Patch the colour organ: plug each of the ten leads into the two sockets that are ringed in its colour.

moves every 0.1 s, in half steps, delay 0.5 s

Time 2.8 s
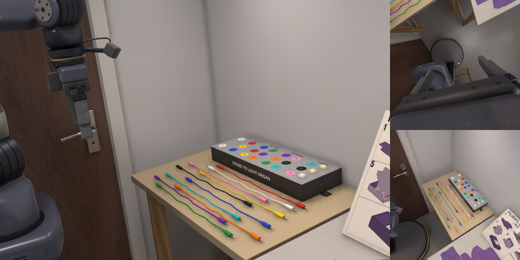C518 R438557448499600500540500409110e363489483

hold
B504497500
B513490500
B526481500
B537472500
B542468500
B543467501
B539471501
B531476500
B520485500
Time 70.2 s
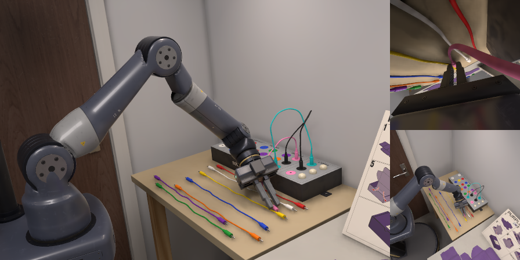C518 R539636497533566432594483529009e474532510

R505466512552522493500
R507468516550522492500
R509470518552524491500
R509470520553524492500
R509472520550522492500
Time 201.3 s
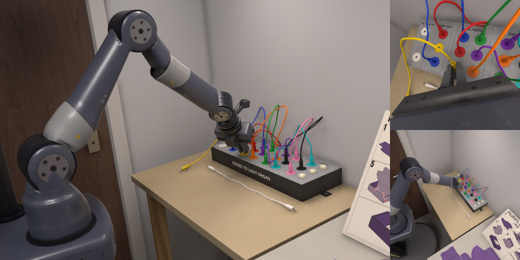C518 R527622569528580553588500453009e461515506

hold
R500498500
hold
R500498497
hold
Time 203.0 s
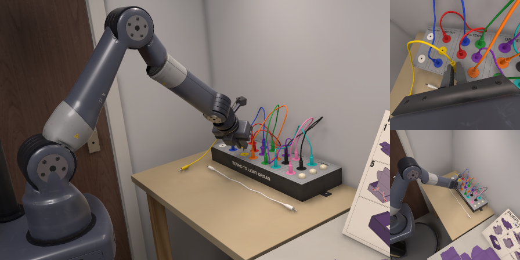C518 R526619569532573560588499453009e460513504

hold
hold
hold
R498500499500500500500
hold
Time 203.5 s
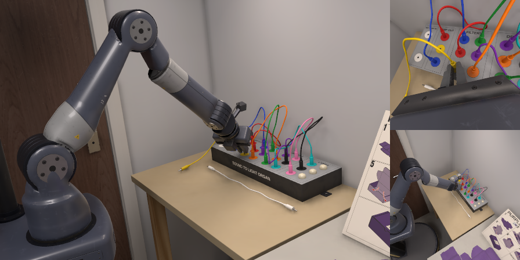C518 R527622568533572561588499453009e462515505

hold
R498498499
R498498499500500500510
R498496499500500500505
hold
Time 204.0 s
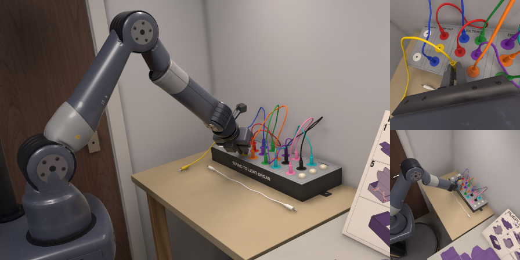C518 R527623568533572561588499453009e462515505

hold
hold
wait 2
R500490497
R500482497
R498484499
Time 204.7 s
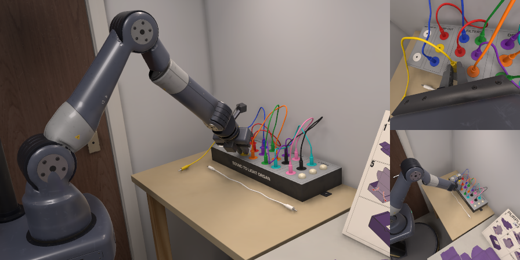C518 R527623569533572561588499453014e462515505

hold
hold
R500498497500500500486
hold
hold
hold
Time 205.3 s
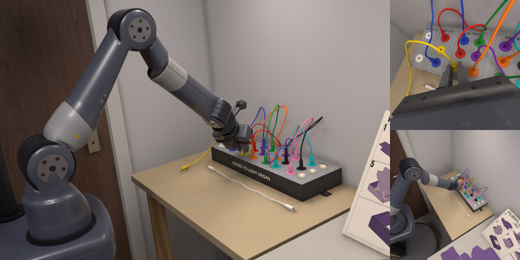C518 R527620568533572561588499453014e461514504

hold
R498504499
R498510499
R498518499
R500524497
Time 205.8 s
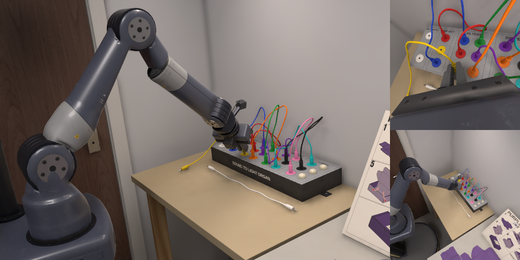C518 R527620568533572561588499453009e461514504

R500528497
R498524499
hold
hold
R498516499
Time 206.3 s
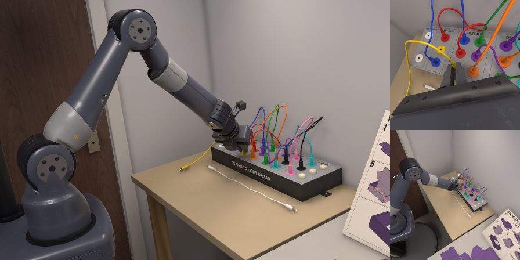C518 R527621569533572561588499453008e461514505

R498508499
R498502499
R498498499
R498496499
hold
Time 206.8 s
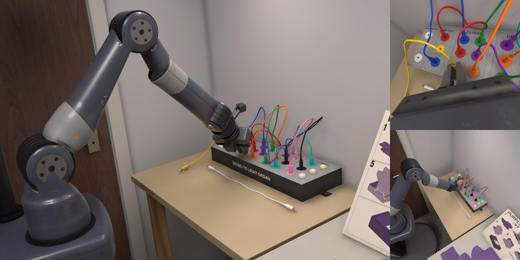C518 R527622569534571562588499453009e462515505

hold
hold
hold
R498494499
hold
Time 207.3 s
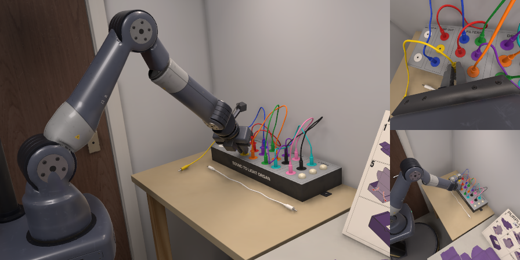C518 R527622569533572560588499453008e462515505

hold
R498494499501500498511
hold
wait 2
R495488491
R485466480
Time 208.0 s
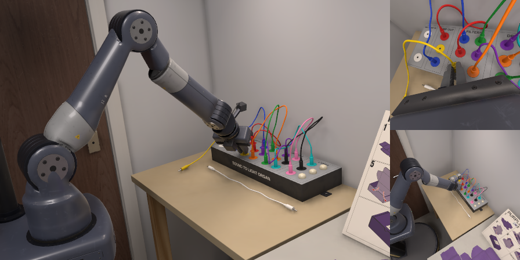C518 R527622569533573560588499453008e462515505

R475452474497500503500
R465452476494502508500
R458464489488506511500
R455478502482508516500
R454490509478508521500
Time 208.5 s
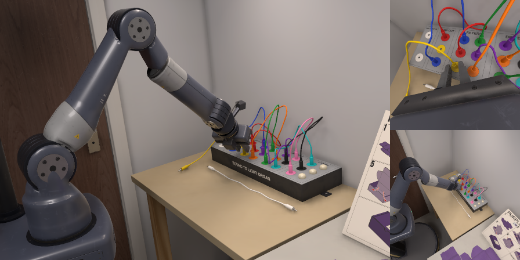C518 R526620568533572561588499453019e461514504

R453500513473510527500
R448508517466514532500
R445516520461518535500
R445518522460518537500
R447522524460516537500
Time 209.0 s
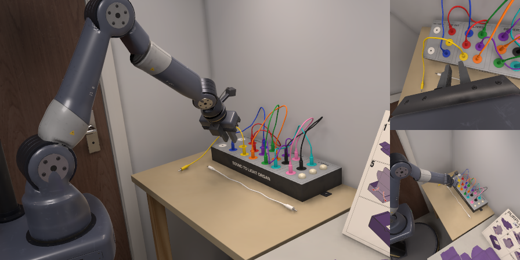C518 R515611565528582551586502449019e450505500

R447524524460516537500
R447524524460516537500
R447526524460518537500
R448528525461516538500
R450530526462516536500
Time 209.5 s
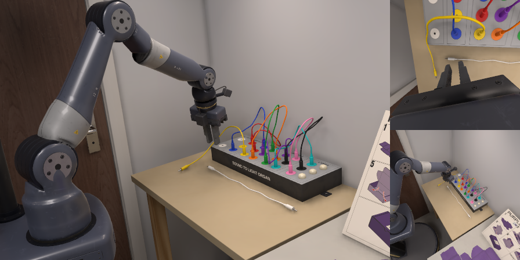C518 R501614570504598517576508436019e448508510

R453532523466514532500
R454534522474510525500
R462536518483506517500
R473536514494504508500
R484526507
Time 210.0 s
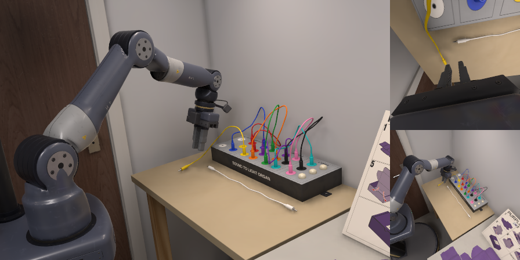C518 R488621578470594482563504422019e455528528

hold
R498500499
hold
hold
hold
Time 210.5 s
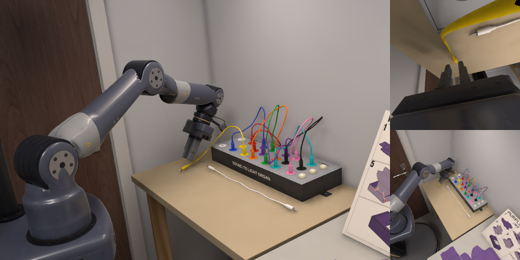C518 R478631584454583468556500417019e459549540

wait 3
R500500497
hold
hold
R498498496500500500497
R497500495504498495500
R495504491508496491500
R493506489507496488500
R493508489507496488500
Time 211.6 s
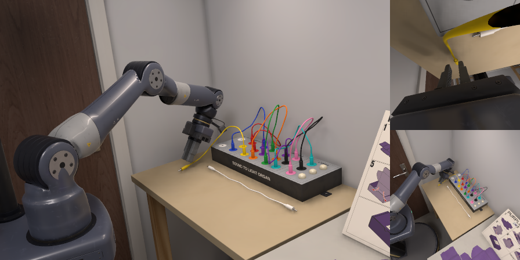C518 R478632584454583469556500417019e459550540

R492512491
R494516492503498497500
R497514495
R498508496
R500504497
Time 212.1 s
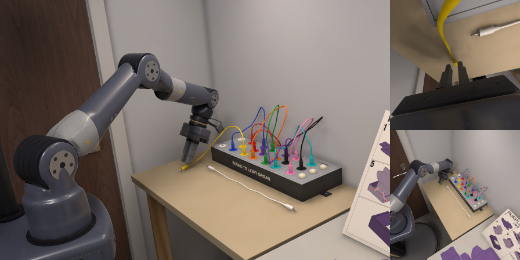C518 R477633582461587472558500419016e456544539

hold
hold
R498498499500500500484
hold
hold
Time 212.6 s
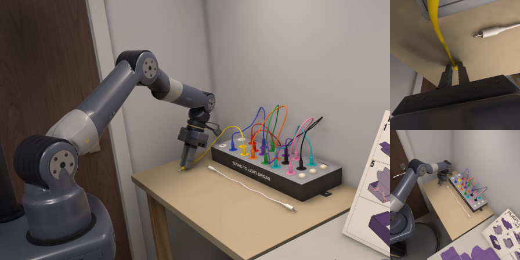C518 R476637581463589473559500420016e455542538

hold
hold
hold
R501476498
R504454498500504497500
R509444502500510487500
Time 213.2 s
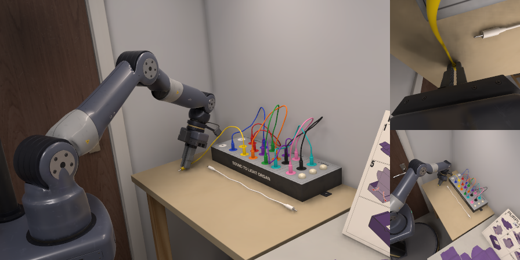C518 R476637581463589473559500420009e455542539

R512446505501516477500
R518446507501524467500
R524450509500530462500
R528454510502532460500
R532456511501532457500
R537458512501534457500
R540460515501534457500
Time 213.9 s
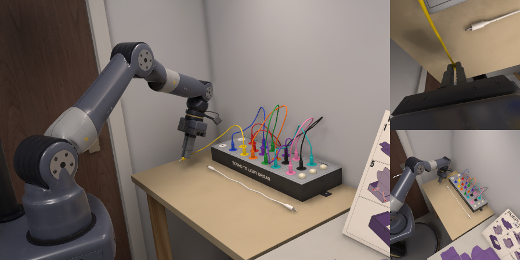C518 R478627582470592475553495416009e453534536

R544464516501534457500
R547468515501532454500
R548474511500532456500
R551476511501534457500
R554480510501534457500
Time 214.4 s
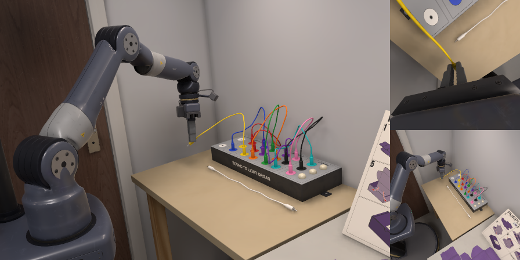C518 R486615586500598481521481404009e445523532

R553484508501532457500
R556492504501532457500
R557498500501532457500
R557506497500528462500
R553514492500520472500
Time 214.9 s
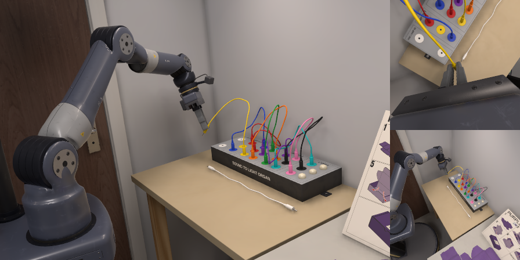C518 R500607590533591476481481404009e442524535

R550526487501512483500
R541534485501506493500
R529540487
R515538491
R505520494
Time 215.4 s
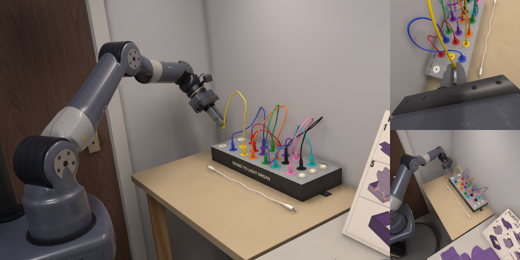C518 R515606592556574463449496414009e444536542

R501506496
hold
hold
hold
R509496492495500491500
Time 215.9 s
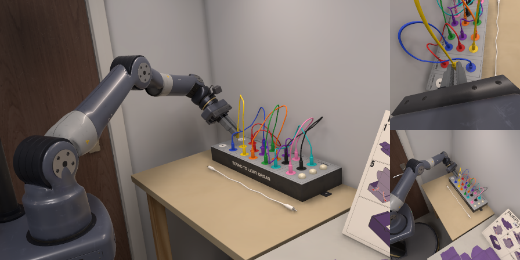C518 R525615589560569460444500417009e450546544

R517496486488500483500
R516498487490498487500
R509500492
R505504494501500498500
R501508496
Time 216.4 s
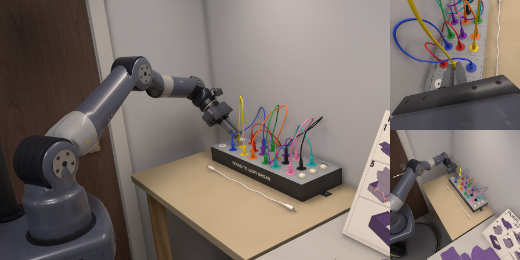C518 R525616589560569459444500417009e450546544

R498510496
R497512497
R498514499
R500518497
R501522498
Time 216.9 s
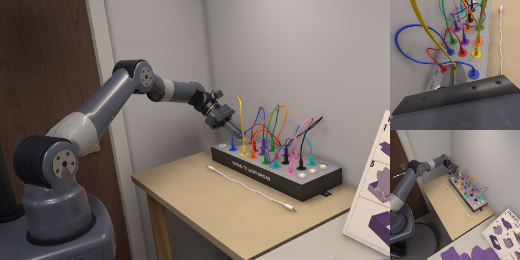C518 R529617587566562457444501417009e450549545

R501528498
R501530498
R503530497
hold
hold
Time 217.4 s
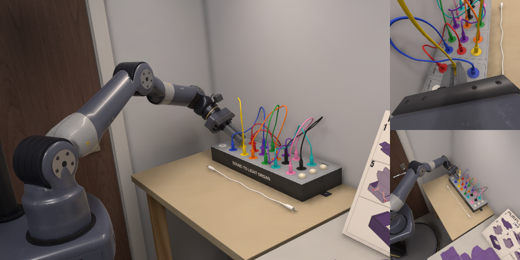C518 R528620587566561456444500417009e451550545

R503514497
R503508497
R503502497
R503496497
hold
hold
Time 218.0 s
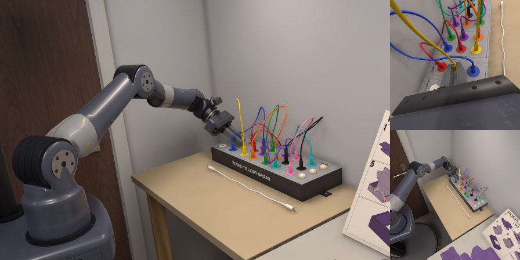C518 R528622587567560456444501417009e451553546

hold
R503496497500500500510
hold
hold
hold
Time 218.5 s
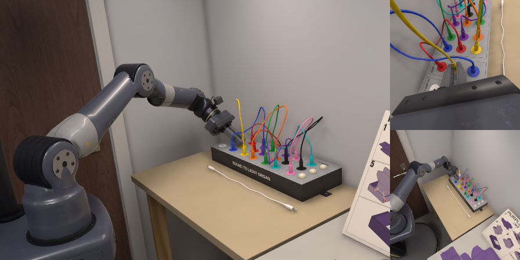C518 R528622587565562456444500417009e451552546

R489488504
R474470512
R462458515500498500500
R457456511497494503500
R458456501491486511500
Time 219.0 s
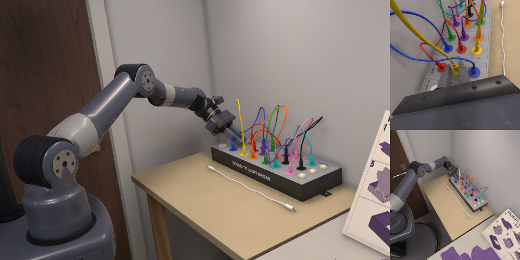C518 R529622587565562456444500417019e451552546

R463458482483476517500
R473466460479466522500
R486476445476462527500
R498488436473460527500
R506496435473460527500
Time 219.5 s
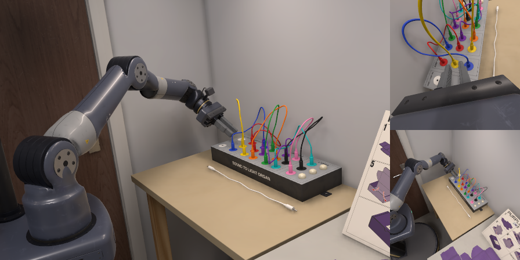C518 R520613590566562457448497415019e446546546

R510498434474460528500
R515502435476462527500
R516504436474462525500
R518504437474460525500
R518504437473460527500
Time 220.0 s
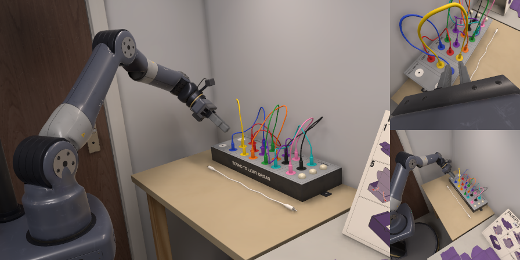C518 R516607578564568465482469407019e443526536

R519506436473460527500
R521510437474460528500
R521510437476460527500
R521508440474462525500
R521510440474460525500
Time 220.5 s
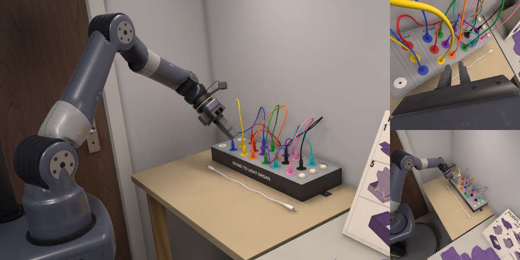C518 R521608561558576470526448419019e445516524

R523512441474460525500
R521512440474460525500
R523514441473460527500
R523514441473460527500
R521516442474460525500
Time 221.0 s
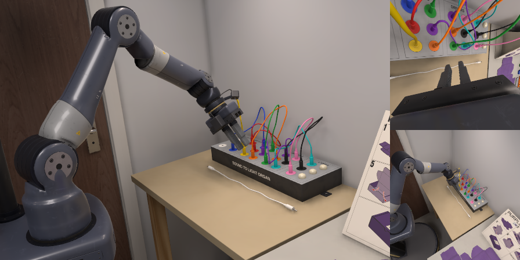C518 R526611544548582471566444450019e450512515

R521518442474460525500
R523520444473460527500
R523520444473460527500
R522524445474460525500
R522526448474460525500
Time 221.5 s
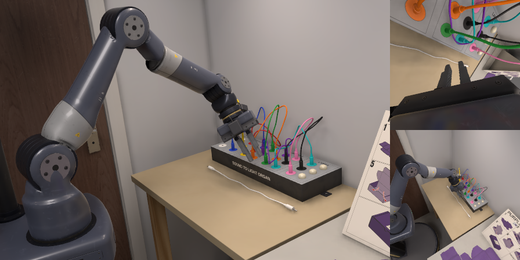C518 R533615528539586467590457493019e456513509

R521532450477464522500
R518536453483472517500
R515538463490484510500
R507540475495492503500
R504530485
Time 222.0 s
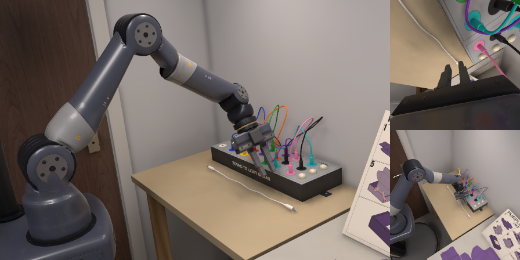C518 R539621514531586459592484536019e464517505

R501512493500500500500
hold
hold
hold
hold
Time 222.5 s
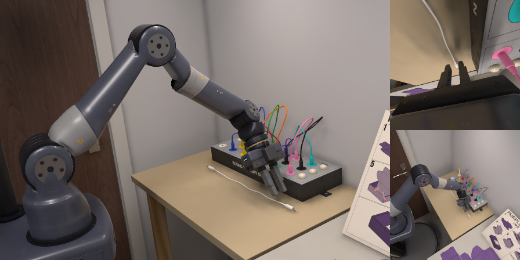C518 R543632504529584454585500553019e472524504

hold
R506502487500500500497
R514504473
R517504467
R513506472500498500500
R508512481
R505516488
R502516494
R500512497
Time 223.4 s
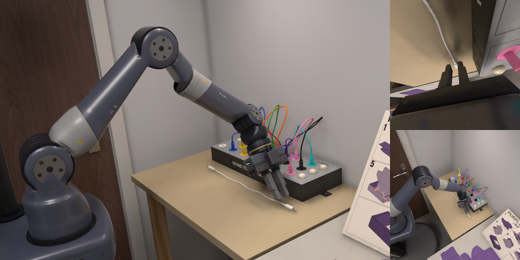C518 R545633501529584454585500553016e473526502

hold
hold
R498502499500500500483
hold
hold
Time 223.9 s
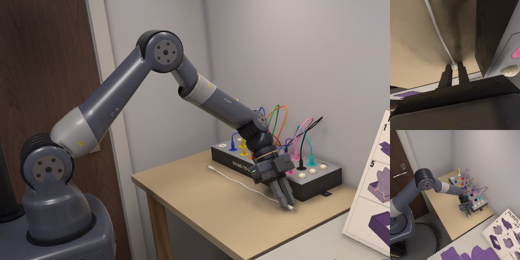C518 R548637497529584454584500554016e476528500

hold
hold
hold
R494480513503502500500
R486458530504504498500
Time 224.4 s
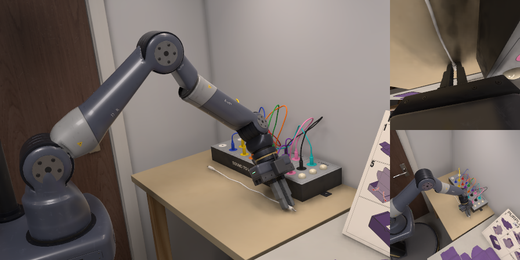C518 R548638496529584454584500554010e476528500

R473448545511510493500
R464452556520520488500
R462456565530528486500
R463462568534532484500
R462464572538536482500
R460466574539538480500
R462468572538536482500
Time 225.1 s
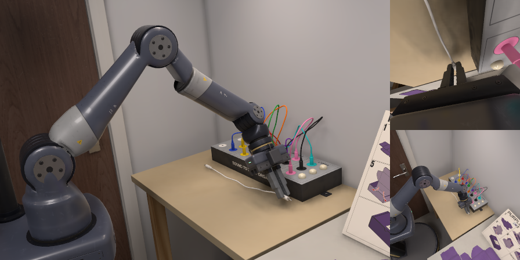C518 R545631503529585456586496550009e472523502

R463470573538536482500
R463472573536536481500
R463472573536536481500
R463474576539536480500
R466476576538536482500
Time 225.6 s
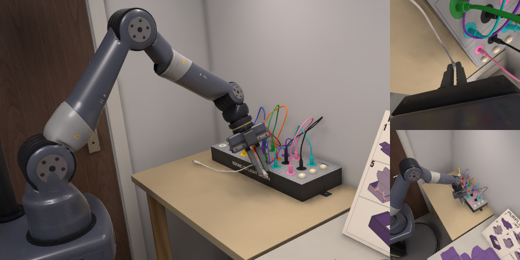C518 R534621522533591475594470516009e460513503

R467476579538536482500
R468476580539536480500
R469478576536536481500
R472478578536536481500
R474480582539536480500
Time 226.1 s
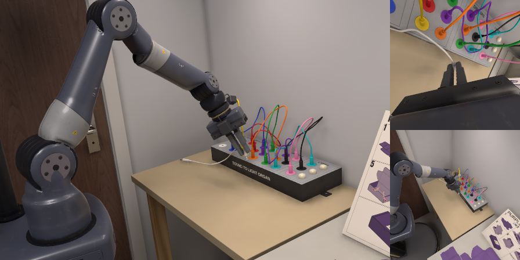C518 R525613542545589493585455472009e449506506

R477484582538536482500
R482484581538536482500
R490486582539538480500
R501492584538538479500
R511500584536536481500
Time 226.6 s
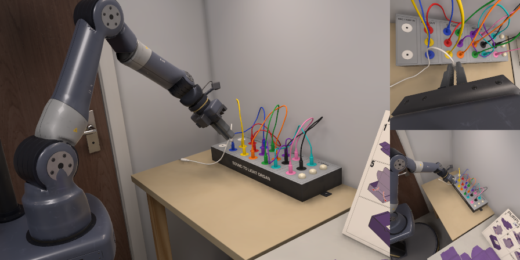C518 R516607565561579505559459431009e441506512

R527510577534530484500
R544518567528526484500
R555530550518516491500
R557540531508506496500
R547540512504502498500
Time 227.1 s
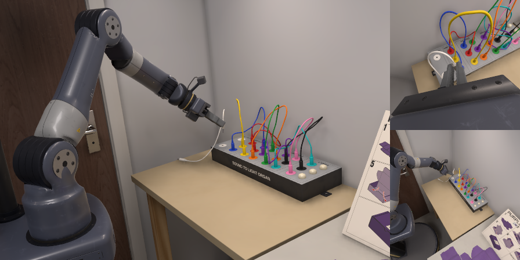C518 R513604588576564506524481405009e437514526

R530536504
R513518500
R503504497
R498498496
hold
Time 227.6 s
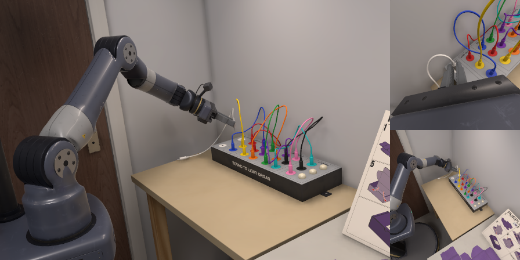C518 R525610605584555503504499400009e443532540

hold
hold
hold
hold
R500506497
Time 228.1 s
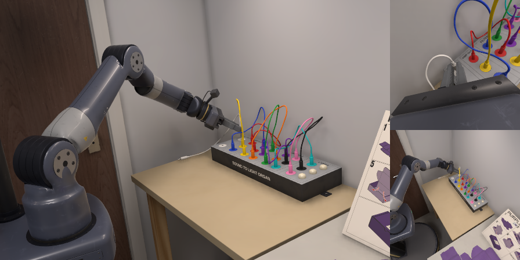C518 R529615606584554503504500400009e446537542

R500512500
R500514500
R500512497
R498512496
R498518496
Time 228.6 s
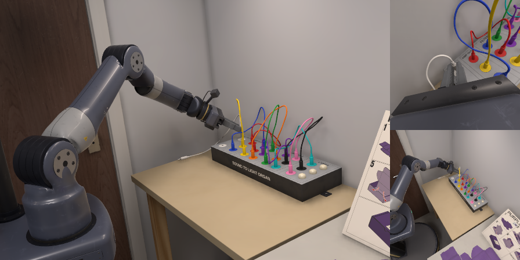C518 R529616606584555503504500400009e446537542

R498524499
R498526499
R498526499
R500528497
R501524498
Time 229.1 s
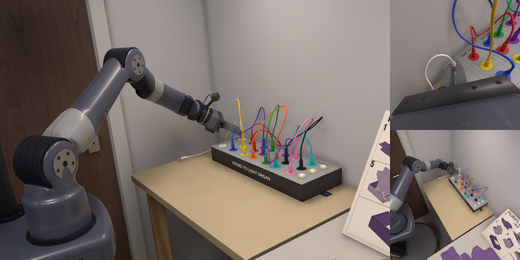C518 R529619606584554503503500400009e446540543

hold
R501514498
R501508498
R500502497
R500498497
